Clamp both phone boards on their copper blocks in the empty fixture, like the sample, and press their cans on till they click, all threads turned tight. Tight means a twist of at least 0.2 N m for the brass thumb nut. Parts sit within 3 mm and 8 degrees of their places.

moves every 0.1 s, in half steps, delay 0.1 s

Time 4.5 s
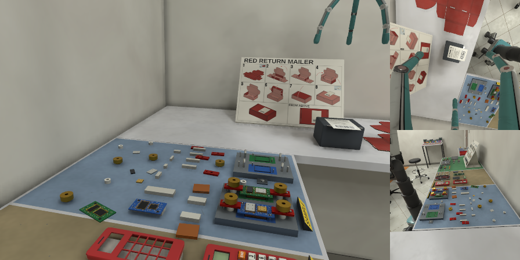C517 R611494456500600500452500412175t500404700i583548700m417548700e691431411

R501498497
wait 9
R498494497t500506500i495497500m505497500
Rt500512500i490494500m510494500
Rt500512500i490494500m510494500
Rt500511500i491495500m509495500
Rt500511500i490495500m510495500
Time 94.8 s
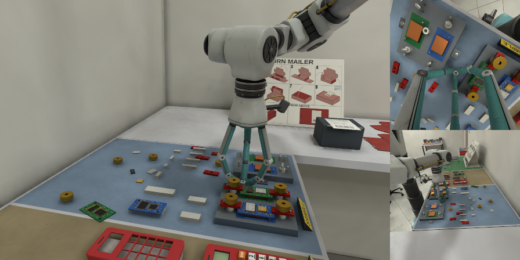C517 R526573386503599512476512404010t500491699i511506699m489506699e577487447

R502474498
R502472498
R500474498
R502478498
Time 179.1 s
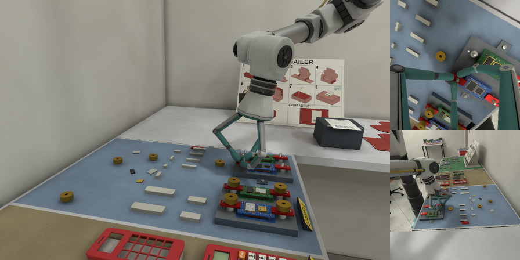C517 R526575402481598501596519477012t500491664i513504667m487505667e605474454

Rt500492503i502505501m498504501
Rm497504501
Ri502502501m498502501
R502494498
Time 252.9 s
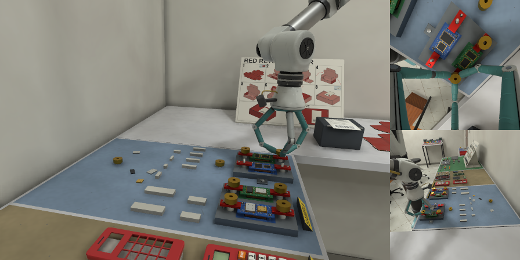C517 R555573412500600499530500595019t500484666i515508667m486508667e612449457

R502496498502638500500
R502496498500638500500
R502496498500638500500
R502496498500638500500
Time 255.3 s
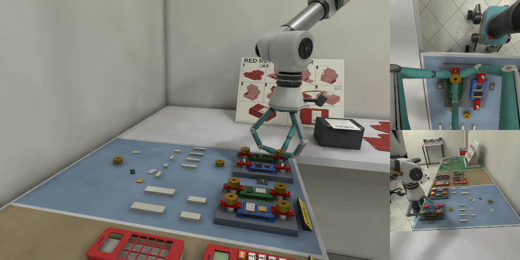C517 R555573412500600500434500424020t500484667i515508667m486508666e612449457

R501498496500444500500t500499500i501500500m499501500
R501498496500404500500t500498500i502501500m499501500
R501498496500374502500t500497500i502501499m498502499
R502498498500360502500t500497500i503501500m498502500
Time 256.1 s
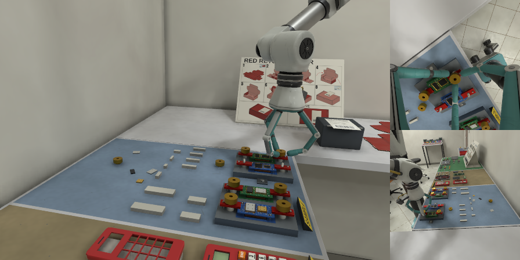C517 R555573412500600500544500410029t500479667i519510668m483510667e612449457

R501498496500356500500
R503498497500356502500
R501498496500354502500
R502498498500354502500
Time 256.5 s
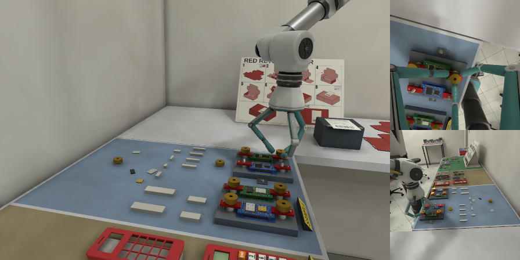C517 R555573412500600500592500461030t500479667i519510668m482510668e612449457

R502496498500354500500
R502496498500354500500
R502498498500356500500
R503498497500356500500
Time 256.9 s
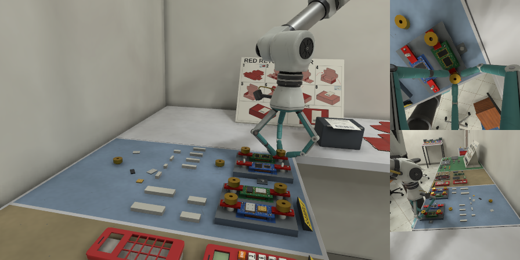C517 R555573412500600500591500542030t500479667i519510668m482510668e612449457

R503498497500356500500
R502498498500354502500
R502498498500354502500
R502498498500354500500
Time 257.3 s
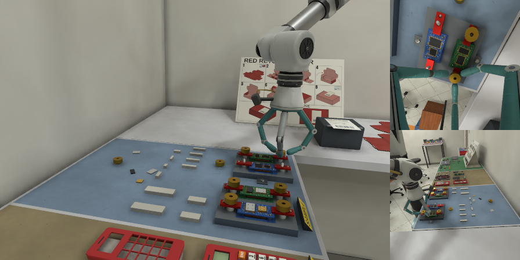C517 R556573412500600500531500595030t500479667i519510668m482510668e612449457

R502498498500354500500
R502498498500356500500
R502498498500356500500
R502498498500356500500
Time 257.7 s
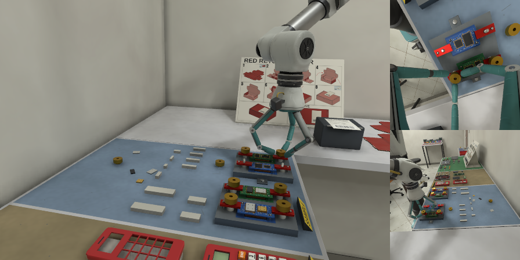C517 R556573412500600500450500587030t500479667i519510668m482510668e612449457

R502498498500354500500
R500498498500358500500t500502500i497499500m503499500
R499498496500382500500t500505500i495498500m505498500
R501498496500418500500m504497500
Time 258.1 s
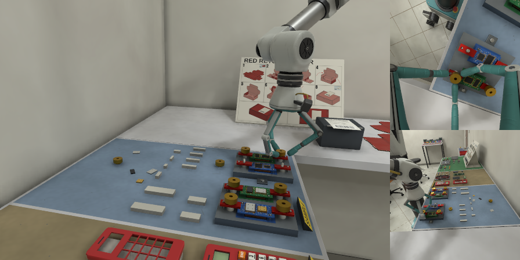C517 R556573412500600500402500522029t500479667i518510668m482510668e612449457

R501498496500472500500t500500499i499499499m501499499
R502498498500524500500t500501498i498498497m502498497
R502498498500574500500t500504497i495496496m506498496
R503498497500608500500t500503499i496497498m504498498
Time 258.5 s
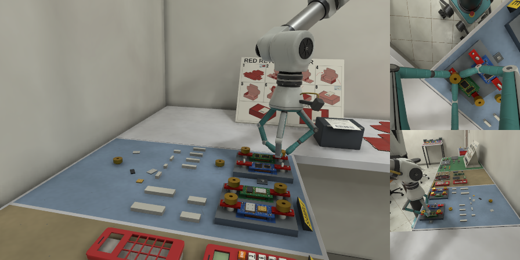C517 R555573412500600500400500499022t500482666i515509667m486508666e612449457

R503496497500626500500
R502496498500634500500t500502499i495499498m503497499
R502498498500636500500t500503499i494499497
R501498496500636500500i493498497m504496498
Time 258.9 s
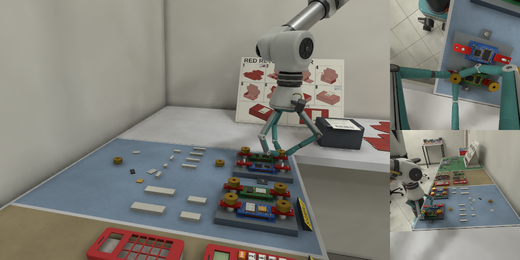C517 R555573412500600500423500564020t500483666i515508667m487508666e612449457

R501498496500636500500t500504498i492498496m505496497
R501498496500638500500
R502498498500638500500t500504498
R502498498500638500500
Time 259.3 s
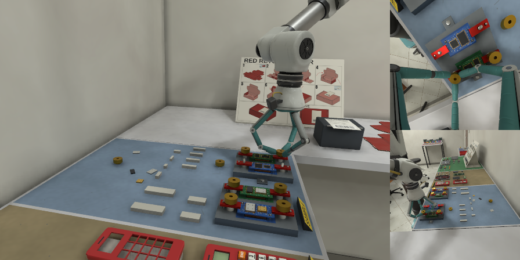C517 R555573412500600500490500600020t500484666i515508666m486508666e612449457

R502496498500636500500
R502498498500636500500
R501498496500638500500m506496497
R501498496500638500500
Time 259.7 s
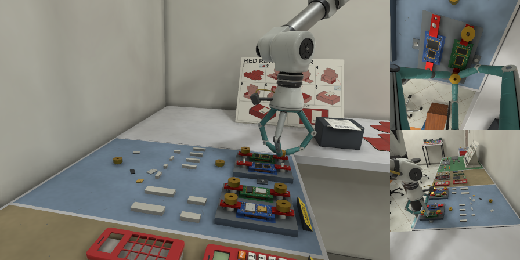C517 R555573412500600500555500583020t500484666i514508666m486508666e612449457

R501496496500638498500
R502496498500636498500
R502498498500636500500
R502498498502638500500
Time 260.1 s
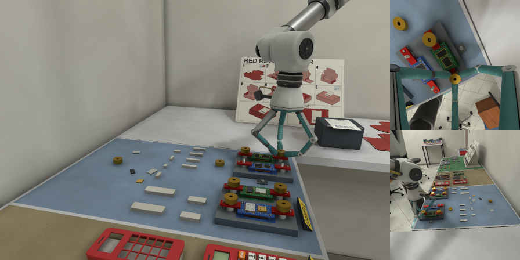C517 R555573412500600500598500520020t500484666i515508666m486508666e612449457

R502498498502638500500
R502496498500638500500i492499497
R502496498500636500500
R502498498500636500500
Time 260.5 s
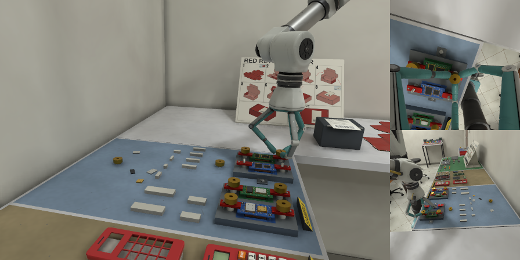C517 R555573412500600500578500437020t500484666i514508667m486508667e612449457

R502498498500638498500
R502498498500638498500
R502498498500638500500
R502498498502636500500
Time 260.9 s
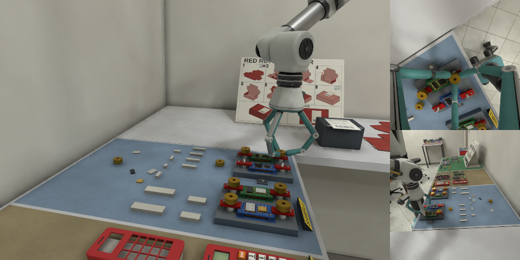C517 R555573412500600500511500401020t500484666i514508667m486508667e612449457

R502498498502626500500
R502498498500612498500
R502498498500576500500t500503499i494499498m505496497
Rt500502499i495500498m504497497
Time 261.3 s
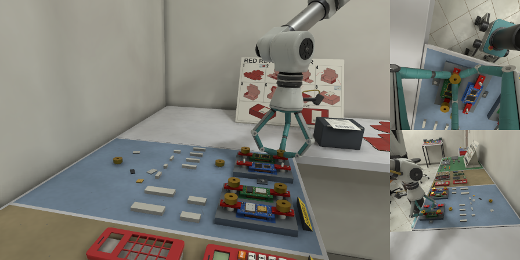C517 R555573412500600500450500413020t500484666i514508667m486508667e612449457

R502498498500514500500
hold
hold
hold
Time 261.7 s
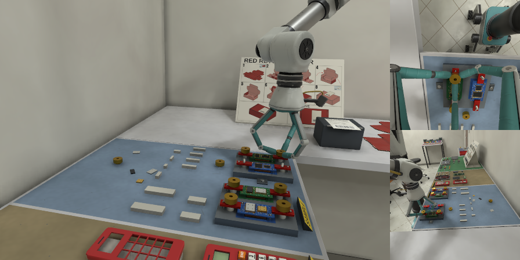C517 R556573412500600500435500424020t500484666i514509667m486508666e612449457

R500498498500494500500t500501500i498499499m502498499
R500498498500482500500t500500501i499500500m501500500
R500498498500444500500t500499500i501500500m499500500
R500498498500404500500t500498500i501501500m498501500
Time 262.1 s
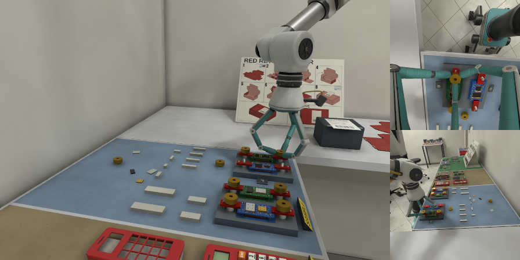C517 R555573412500600500444500417022t500483667i515510667m485508667e612449457

R501498496500374500500t500498499i502501500m498502500
R501498496500360502500m498502500
R501496496500356502500m499501500
R501498496500354502500t500499500i502501500
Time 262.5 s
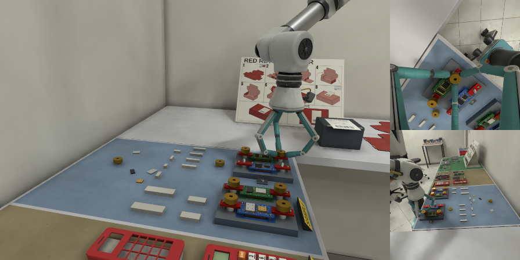C517 R555573412500600500515500401026t500481666i516511667m483510667e612449457

R501498496500356500500t500499501i502500500m499500500
R501498496500356500500t500498501
R502498498500356500500m499501501
R502498498500354500500t500499501
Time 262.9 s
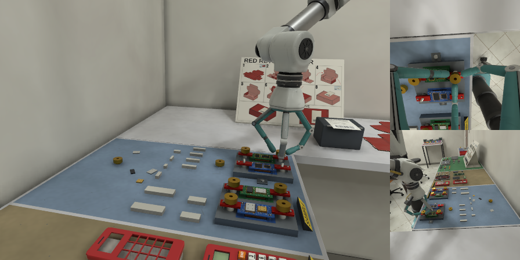C517 R555573412500600500583500444029t500479667i518511668m482510667e612449457

R503498497500354502500
R501498496500354502500
R501498496500354502500
R502498498500356500500
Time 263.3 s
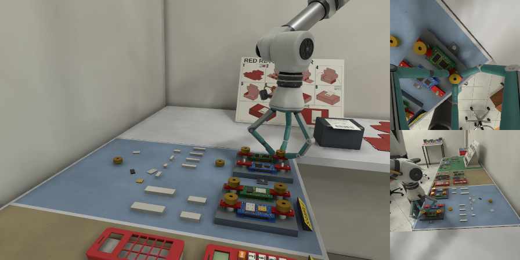C517 R555573412500600500597500524030t500479668i518511668m482511668e612449457

R503498497500356500500
R503498497500356500500
R503498497500354500500
R502498498500354500500
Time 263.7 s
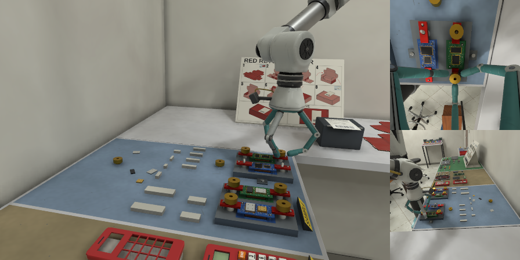C517 R555573412500600500557500582030t500479668i518511668m482511668e612449457

R502498498500354500500
R502498498500356502500
R502496498500356502500
R502496498500354500500
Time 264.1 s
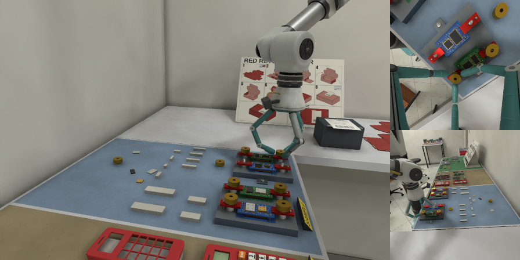C517 R556573412500600500468500595030t500479668i518511668m482511668e612449457

R502498498500354500500
R502498498500354500500
R502498498500356500500
R500498498500360500500t500503500i498498500m502498500
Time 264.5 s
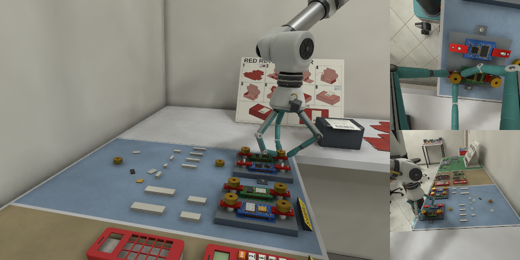C517 R556573412500600500413500550030t500479668i518511668m482511668e612448457

R500498498500384500500t500505500i496497500m504497500
R500498498500416500500t500505500m504497500
R502498498500472500500t500501499i498499499m502499499
R502498498500522500500t500503497i496498497m503499497
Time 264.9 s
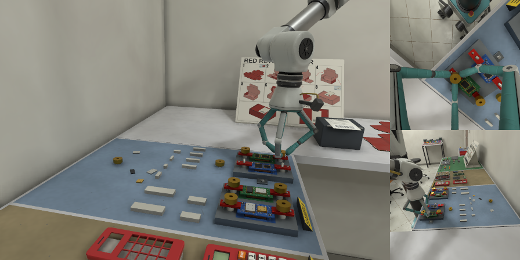C517 R555573412500600500401500489022t500483668i516509668m485508668e612449457

R502498498500574500500i495497497m504498497
R501498496500606500500t500505498i494497497m505498498
R501498496500626500500t500504499m504497499
R501498496500634500500
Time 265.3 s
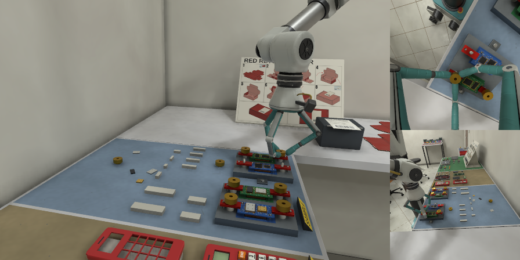C517 R556573412500600500404500529020t500484666i516508667m486508666e612449457

R502498498500638500500i493498497
R502498498500638500500t500504498m505496497
R502498498500638500500t500505498i492497496m506496497
R502498498500636500500
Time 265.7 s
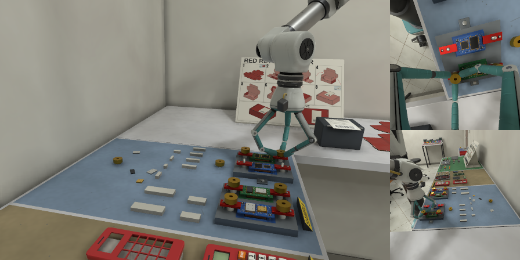C517 R555573412500600500452500588020t500484666i515508667m486508666e612449457

R502498498500638500500
R502498498500638500500
R502498498500638500500
R502498498500636500500
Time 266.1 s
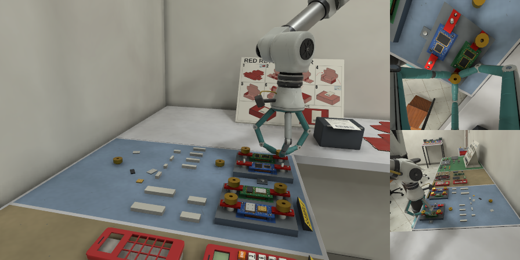C517 R555573412500600500528500596019t500484666i515508667m486508666e612449457

R502498498500636500500
R502498498500638500500
R502498498500638500500
R502498498500638500500
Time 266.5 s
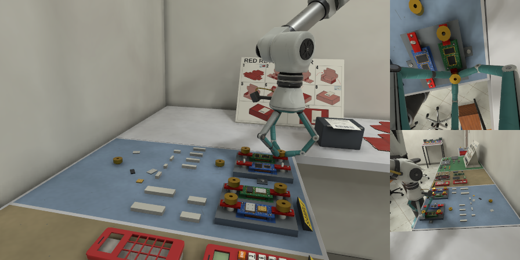C517 R555573412500600500588500548019t500484667i515508667m486508666e612449457

R502498498500638500500
R502498498500638500500
R502498498500636500500
R502498498500636500500
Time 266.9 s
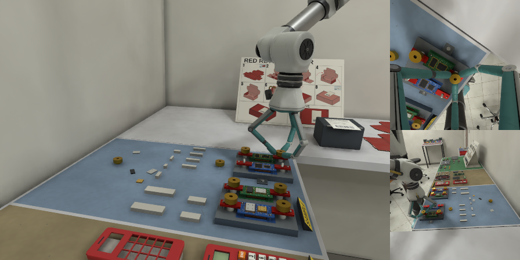C517 R555573412500600500593500463019t500484666i515508667m486508667e612449457

R502498498500636498500
R502498498500638498500
R502498498500638500500i492498496m506496497
R502498498500638500500
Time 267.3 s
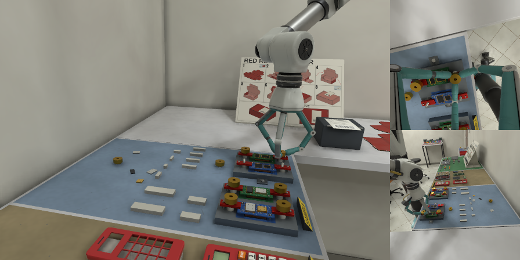C517 R555573412500600500549500413019t500485666i515508667m486508667e612449457

R502496498500638500500
R502498498500636500500
R502498498500628500500
R502498498500612500500
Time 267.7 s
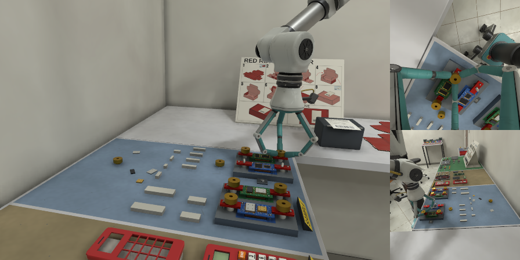C517 R555573412500600500464500407019t500485666i515508667m486508667e612449457

R502498498500576500500t500503499m505496498
Rt500502499i494498497m503497498
hold
hold
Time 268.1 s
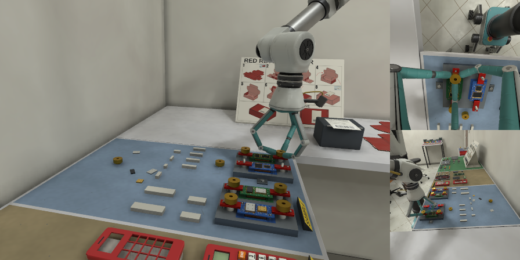C517 R555573412500600500436500423020t500484667i515508667m486508667e612449457

Rm504497498
hold
R502498498500498500500t500501499i497499498m502498499
R502498498500492500500t500501500i499500500m500500501
R502496498500466500500t500499500i501500500m499500500
R499496496500424500500t500498500i501501500m498501500
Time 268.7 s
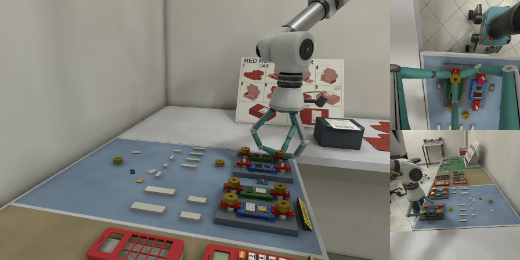C517 R555573412500600500438500422021t500484667i515509667m485508667e612449457

R499496496500386500500t500497500i502501500
R501498496500364500500t500497500i503501500m498502500
R501498496500358500500i502501500
R501498496500356500500t500498500
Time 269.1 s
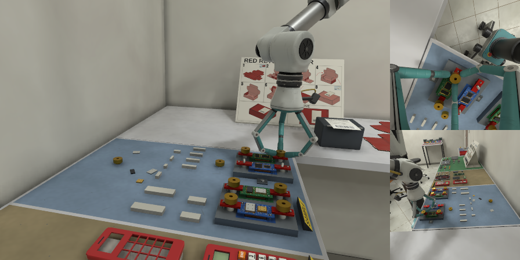C517 R555573412500600500485500401026t500481667i517510667m483509667e612449457

R501496496500356500500m499501500
R501496496500354502500
R501498496500354502500t500499501
R502498498500354502500
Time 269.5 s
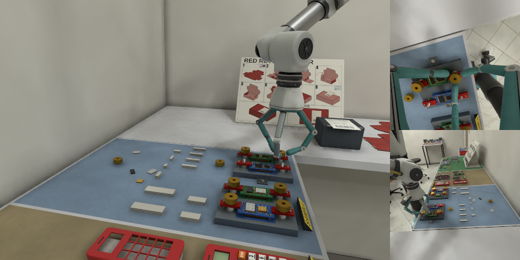C517 R555573412500600500570500429029t500479667i518510667m482511667e612449457

R502498498500356500500
R502498498500356500500
R501498496500356500500
R501498496500354502500
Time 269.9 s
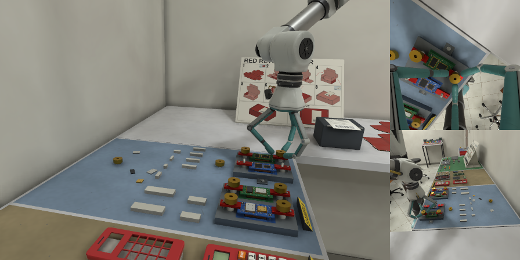C517 R555573412500600500600500493030t500478668i518510667m482511667e612449457

R502498498500354502500
R502498498500354502500
R502498498500354500500
R502498498500354500500
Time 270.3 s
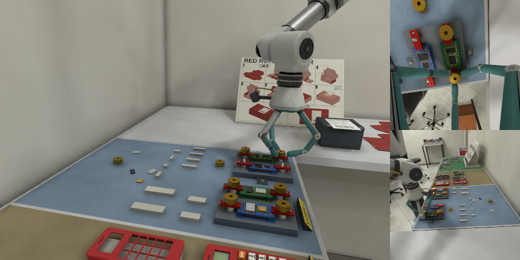C517 R555573412500600500565500576030t500478668i518510667m482511667e612449457

R503498497500356500500
R503498497500356500500
R503498497500356500500
R502498498500354500500
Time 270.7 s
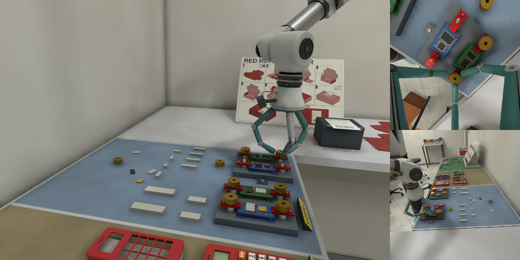C517 R556573412500600500498500600030t500478668i518510667m482511667e612449457

R502498498500354500500
R500498498500354500500
R500498498498356500500
R500498498498356500500
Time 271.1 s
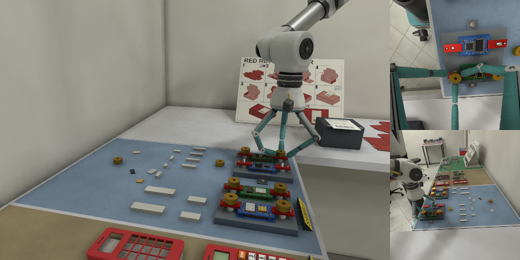C517 R556573412500600500425500566030t500478668i518510667m482511667e612449457

R502498498500370502500t500502500
R502498498500396502500t500506497i493496497m506496497
R501498496500444500500t500502500i498499500m502499500
R501498496500498500500t500504498i496498498m504498498
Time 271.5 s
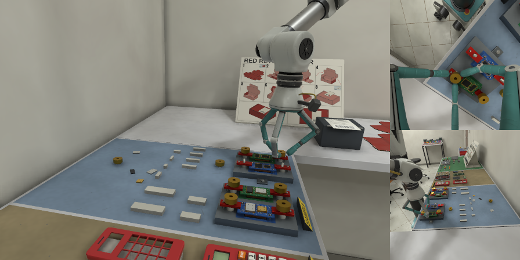C517 R555573412500600500400500497027t500481667i517510667m483510667e612448457

R502498498500550500500t500508496i490494495m508495496
R502498498500592500500t500505497i494496497m505497497
R502498498500618500500t500502499i496498498m503498499
R502496498500630500500t500502499i495498498
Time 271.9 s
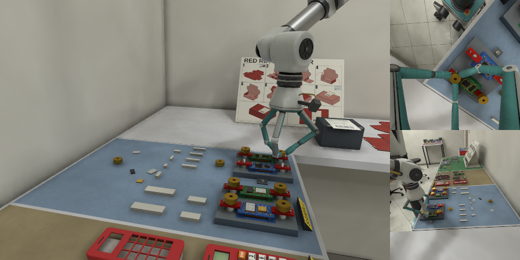C517 R555573412500600500401500511020t500484665i515508666m486508665e612449457

R503496497500634500500
R503498497500636500500t500504498i494498497m504497498
R502498498500638498500i493498496
R501498496500638498500i492498496m505497497
